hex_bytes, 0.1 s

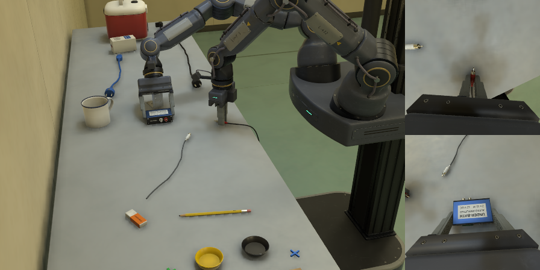R -168 703 1372, 12 79 -60, -98 0 -19, 85. L 45 710 1326, 0 100 0, 42 0 91, 10. Camera 723, -1 50 87, 100 3 0

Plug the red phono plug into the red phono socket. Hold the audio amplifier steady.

80080080080080080052480E7FD7B9800800800FFC
